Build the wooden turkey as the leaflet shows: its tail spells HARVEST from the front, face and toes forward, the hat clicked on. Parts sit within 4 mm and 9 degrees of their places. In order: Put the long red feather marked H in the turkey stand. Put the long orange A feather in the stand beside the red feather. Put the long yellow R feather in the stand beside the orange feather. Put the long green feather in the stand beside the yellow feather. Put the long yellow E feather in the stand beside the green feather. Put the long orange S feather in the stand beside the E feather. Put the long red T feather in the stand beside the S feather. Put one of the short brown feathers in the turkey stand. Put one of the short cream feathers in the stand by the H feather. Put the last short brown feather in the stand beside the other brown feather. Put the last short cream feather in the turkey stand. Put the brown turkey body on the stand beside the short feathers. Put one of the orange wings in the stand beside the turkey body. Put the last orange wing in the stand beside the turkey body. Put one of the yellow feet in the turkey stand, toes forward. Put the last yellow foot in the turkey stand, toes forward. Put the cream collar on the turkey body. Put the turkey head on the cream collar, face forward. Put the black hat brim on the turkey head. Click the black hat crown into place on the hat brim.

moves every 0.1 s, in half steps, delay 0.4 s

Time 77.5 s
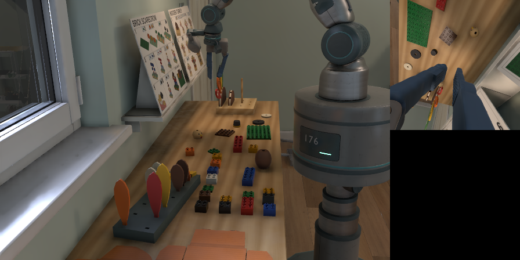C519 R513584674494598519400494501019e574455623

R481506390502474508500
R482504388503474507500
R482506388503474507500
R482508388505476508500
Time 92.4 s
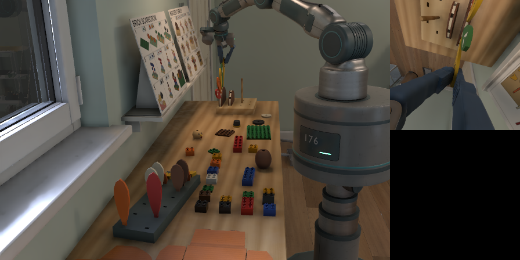C519 R533588781507594534402500521005e572505677

R499512490
hold
R500500496
hold
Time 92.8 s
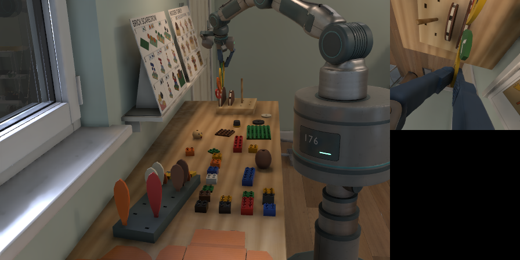C519 R533593779508594534402500521005e572504677

hold
R500500496499500502510
R500500496499500502509
hold
hold
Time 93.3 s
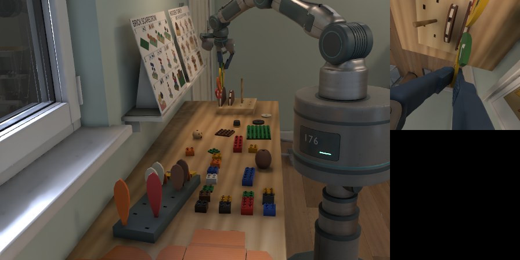C519 R532594779507594534402500521005e572505677

hold
hold
hold
hold
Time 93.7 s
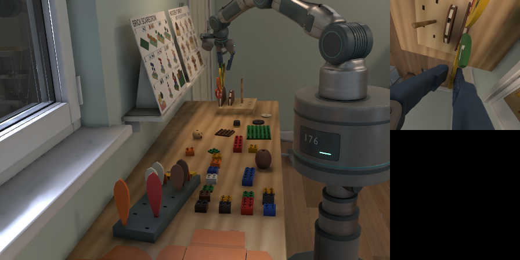C519 R532595779507594534402500521015e572505677

R498490496
R494482494
R493470489
R496462483
R498454480
R499450476
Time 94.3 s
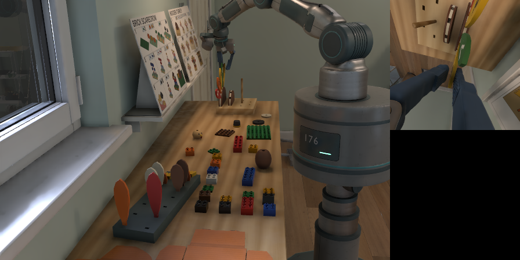C519 R532593778507594534402500521015e572504677

R493450458
R488450439
R481456416
R479464400
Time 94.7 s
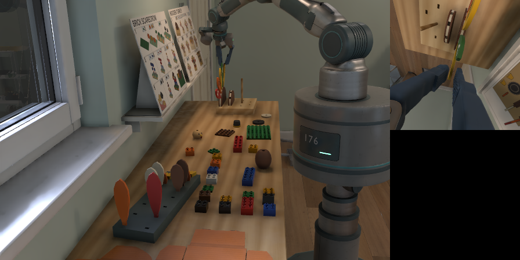C519 R531585775507594534402499521015e572497673

R477474392
R476480389
R476486389
R477490388498500499500
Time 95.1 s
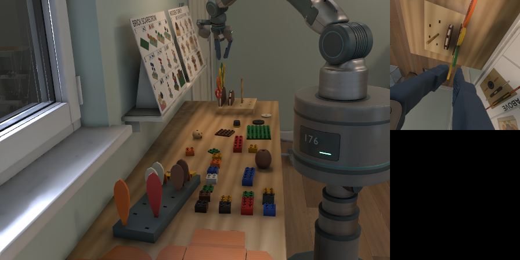C519 R527576759506594534402499521015e572482662

R477492388
R476494387
R475496388
R475500388497498501500
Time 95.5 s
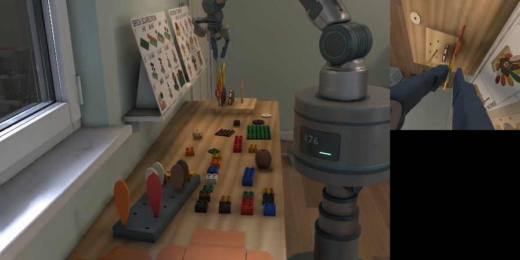C519 R522573736507594535402499521015e572469649

R476500389497492501500
R476502389497488501504
R476502389496484502500
R475504388495480504500
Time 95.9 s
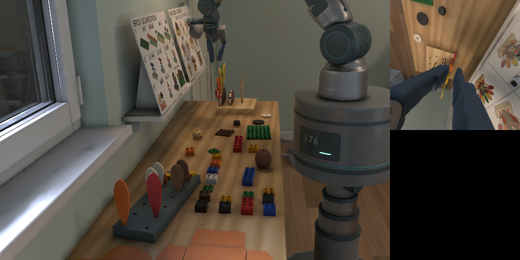C519 R517573713506594535402499520015e572462636

R475504388497480505500
R475504388498478503500
R475504388498478503500
R476506389498478503500
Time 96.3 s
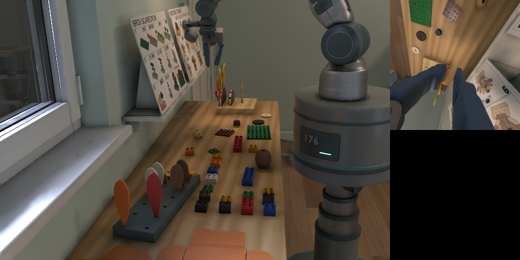C519 R511574690501594534400498509019e573456625

R475506391498478503500
R474506390497478505500
R475506388497478505500
R476508389500478504500
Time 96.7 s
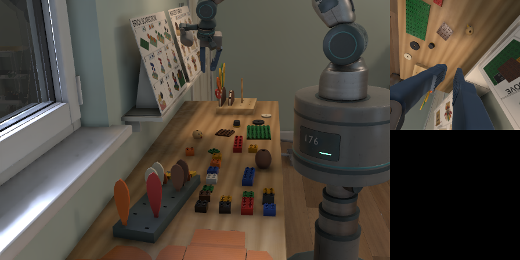C519 R506575666494594533400496493019e575452614

R474508390500478504500
R474508390500478504500
R475510388500478504500
R475510388501478506500
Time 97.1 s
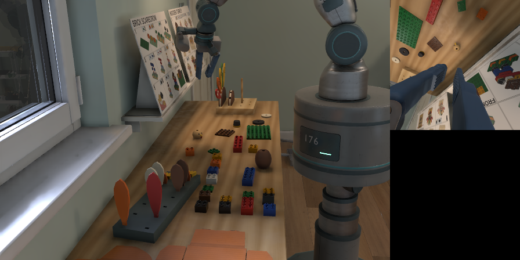C519 R500577643486594532403493478019e576450605

R474508390501478506500
R474508390502478504500
R474510390502478504500
R474512390502478504500
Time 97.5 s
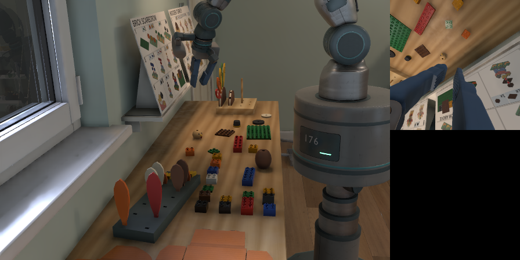C519 R494579620478593530408491463019e574451597

R474510390503478507500
R474508390503480507500
R476510389504480505500
R474510390504478505500
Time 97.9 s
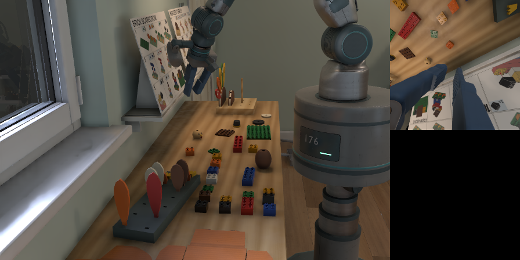C519 R488582597471591529415490449019e571452587

R474510390504478505500
R474510390504480505500
R474510390506480506500
R474510390506478506500
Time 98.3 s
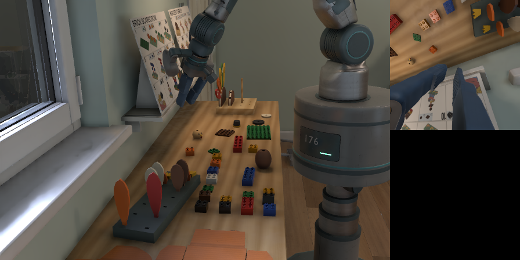C519 R483584574464589528424489436019e567456577

R473510392506478506500
R473510392507480507500
R473512392507480507500
R473512392507480507500
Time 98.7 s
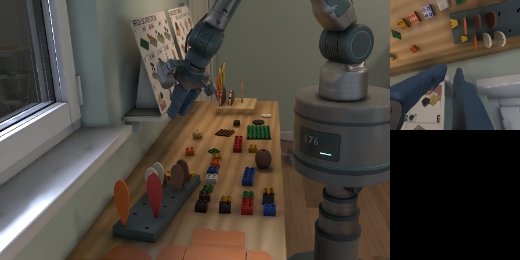C519 R477587551457586526434490425019e563462565

R472512393509480505500
R471512391509480505500
R470514392507480507500
R469514394509480508500
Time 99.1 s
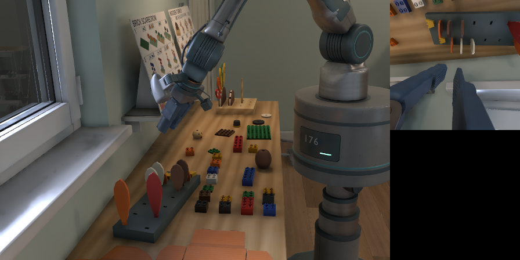C519 R471590528450583525446492416019e559470552

R469516397509482508500
R468518398509486505500
R470518411504488505500
R472518424502492504500
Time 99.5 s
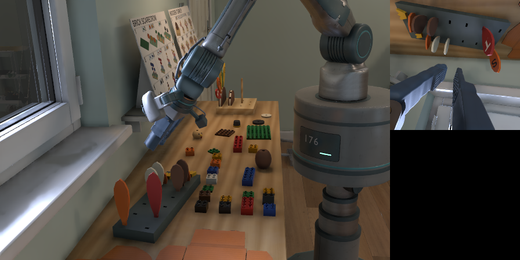C519 R464593505444579523458497409019e556482540

R475516445
R477516460
R486510480499498502500
hold
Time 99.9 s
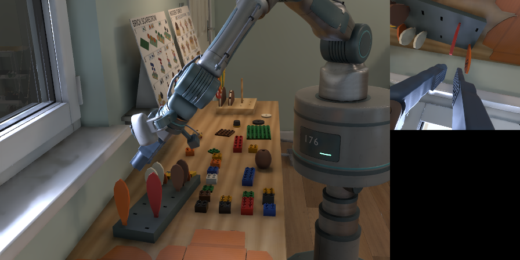C519 R457598486440577523466501406019e554497529

hold
hold
hold
hold
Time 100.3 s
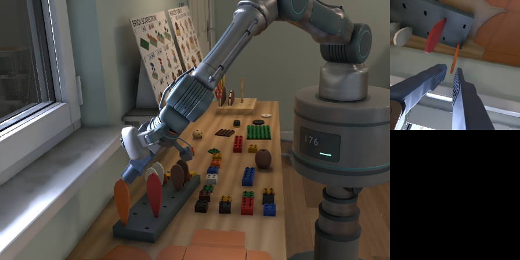C519 R454601480439576522467501406019e552505526

R500496504
R500496507
hold
hold
hold
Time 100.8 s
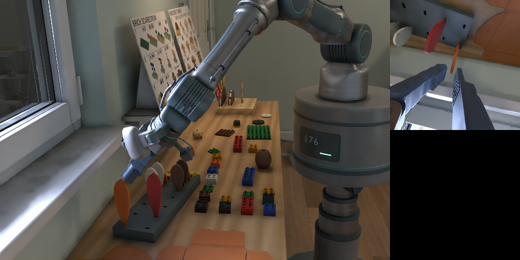C519 R454600480439576522467501406019e552504526

R497504501
R494508499
hold
hold
hold
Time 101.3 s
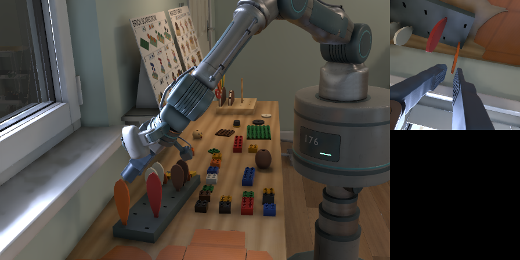C519 R454600481439576522467500406019e552505526

hold
R496502502
R491510506
R482520510
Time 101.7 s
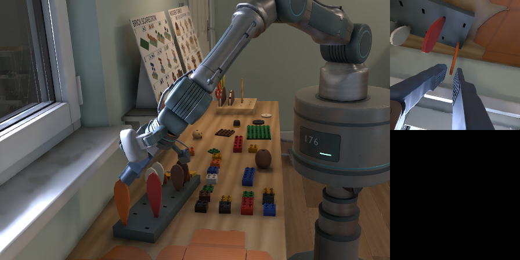C519 R453602480439576522467501406019e551506526

R478526512
R478528512
R483526513
R487516513
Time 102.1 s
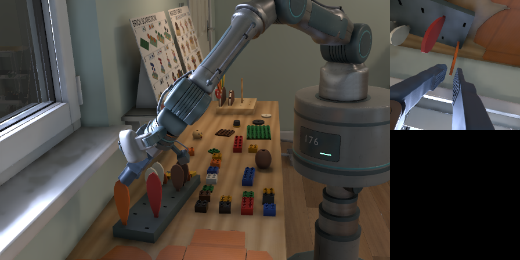C519 R452603481439576522467501406019e550508526

R494508510
R499500506
hold
hold
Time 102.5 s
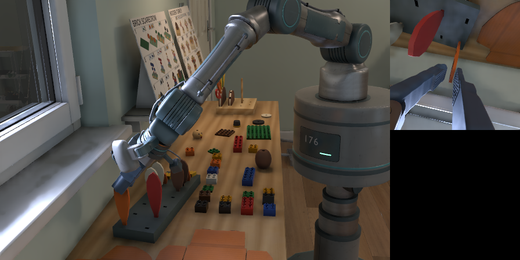C519 R447610483439576522467501406019e547514527

R502498501
R502498501500500500481
hold
hold
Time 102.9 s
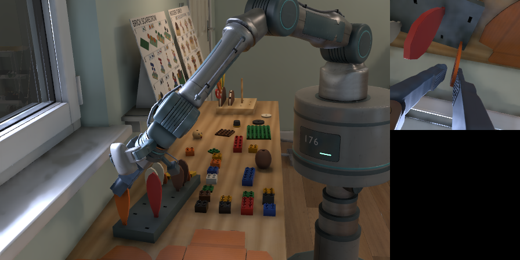C519 R447610484439576522467501406019e547514527

hold
hold
hold
hold
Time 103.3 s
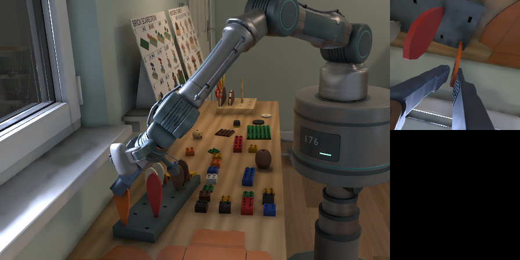C519 R446610484439576522467501406005e547514527

hold
hold
hold
R503496502
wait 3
R506498501500498500500
R510498499500496500500
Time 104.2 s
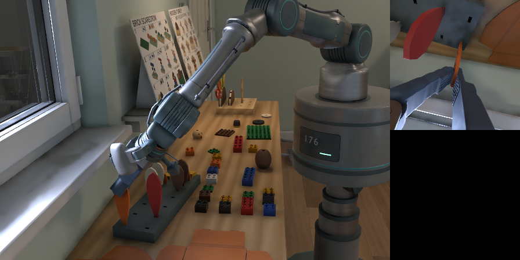C519 R447610484439576522467500406005e547514527

R519498495500494500500
R526498492500494500500
R527496491500492500500
R530496490499490497500
R529496492499490497500
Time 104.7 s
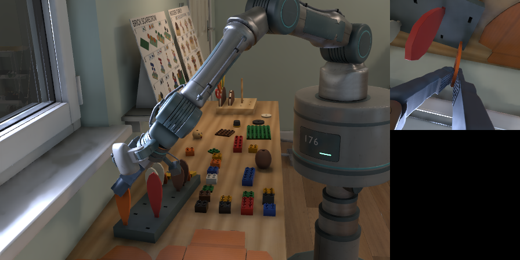C519 R448610483438576520469500405005e548512527

R530498490499492497500
R529498492501492498500
R529498492501492498500
R526496495498492499500
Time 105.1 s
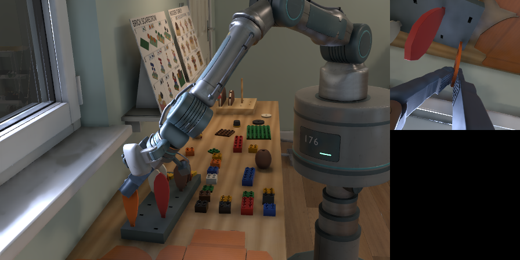C519 R454610481437576516476500403005e550507526

R521496496498492499500
R515498498
R510498499
hold
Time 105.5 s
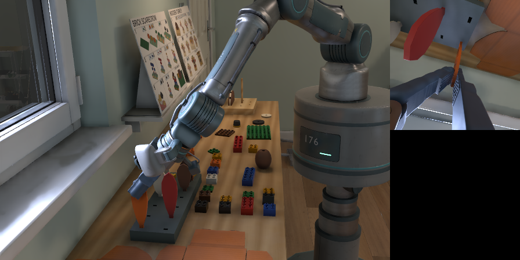C519 R459610479436576512482501402005e553503526

hold
hold
R503490502
R503480502
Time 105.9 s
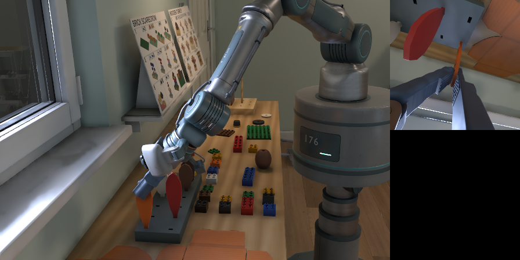C519 R461610479436576511484500401005e554502526

R502468501
R502460501
R502448501
R502436501
R501424503
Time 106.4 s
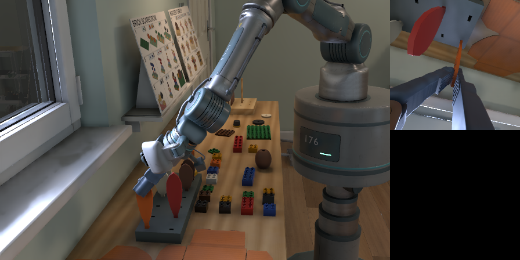C519 R461607478436576511484500401005e555500527

R501416503
R501416503
R501424503
R502440501
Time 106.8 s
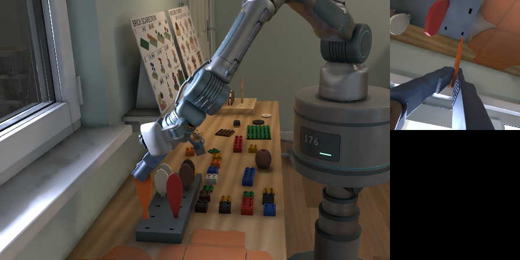C519 R461595478436576511484500401005e557493529

R502454501
R502468501
R501478503
R501488503
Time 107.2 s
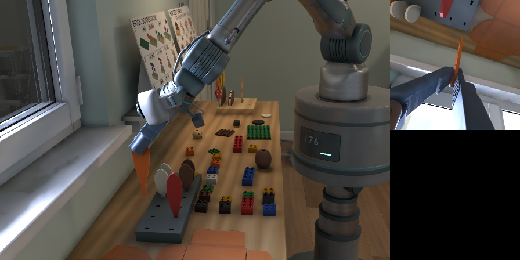C519 R461580479436576511483500401005e560485533

hold
hold
hold
B493495500
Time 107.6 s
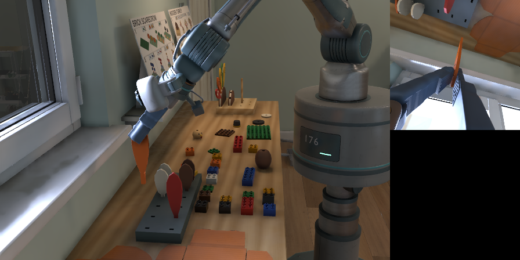C519 R461575478436576511483500401005e561483534

R502498501500498500500 B482485500
R502494508 B470475500
B461468500
B456465500
B456465500
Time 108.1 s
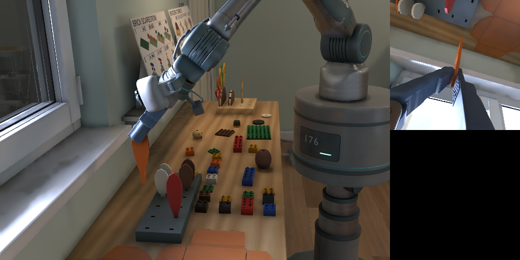C519 R462576481436576512484501401005e562483538

B461469499
R501500498 B470477499
B483487500
hold
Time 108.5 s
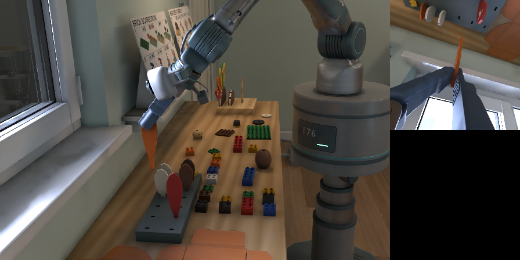C519 R465575504436576510484500401005e565483560

hold
hold
hold
hold
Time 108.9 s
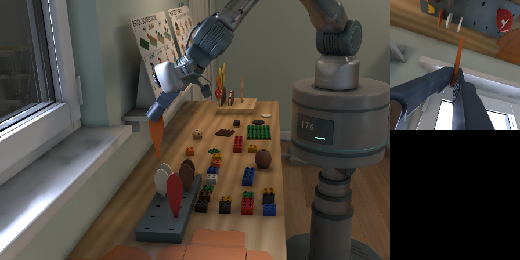C519 R467575515436576510484500401005e567484570

hold
hold
R502488504
R503474507
